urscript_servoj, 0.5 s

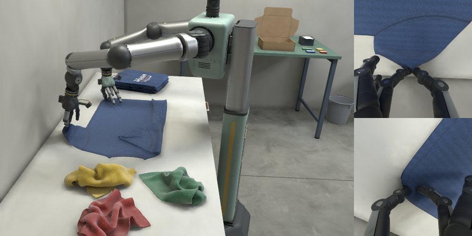R joints 84 0 -115 41 -69 14 -15, 658 -80 818, 0 0 -100, -86 52 0, 16, tips 0 -17 145, 23 102 129, 0 17 146, -23 102 129. L joints 86 51 -101 77 -67 -6 39, 629 402 872, 18 4 -98, -22 98 0, 0, tips 0 9 146, 23 -77 145, 0 -9 147, -23 -77 145. Torso joints 756. Base. Camera -256 1768 1625, 23 -88 -41, -96 -27 5
servoj([1.4629, 0.0080, -2.0014, 0.7077, -1.1959, 0.2473, -0.2576]) # right
rq_move(223) # right
set_thumb([0.000, -0.017, 0.145]) # right
set_index([0.023, 0.102, 0.129]) # right
set_middle([0.000, 0.017, 0.146]) # right
set_ring([-0.023, 0.102, 0.129]) # right
servoj([1.5068, 0.8868, -1.7663, 1.3380, -1.1710, -0.1049, 0.6741]) # left
rq_move(255) # left
set_thumb([0.000, 0.009, 0.146]) # left
set_index([0.023, -0.077, 0.145]) # left
set_middle([0.000, -0.009, 0.147]) # left
set_ring([-0.023, -0.077, 0.145]) # left
set_torso([0.756])
set_base([0.000, 0.000, 0.0000])

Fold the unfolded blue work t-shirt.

servoj([1.4599, 0.0085, -2.0002, 0.7122, -1.1946, 0.2431, -0.2534]) # right
rq_move(247) # right
set_thumb([0.000, -0.009, 0.145]) # right
set_index([0.023, 0.103, 0.129]) # right
set_middle([0.000, 0.011, 0.146]) # right
set_ring([-0.023, 0.103, 0.129]) # right
servoj([1.5067, 0.8854, -1.7665, 1.3356, -1.1712, -0.1042, 0.6735]) # left
set_thumb([0.000, -0.002, 0.142]) # left
set_middle([0.000, 0.005, 0.142]) # left
set_ring([-0.023, -0.078, 0.145]) # left
set_base([0.000, 0.000, -0.0001])
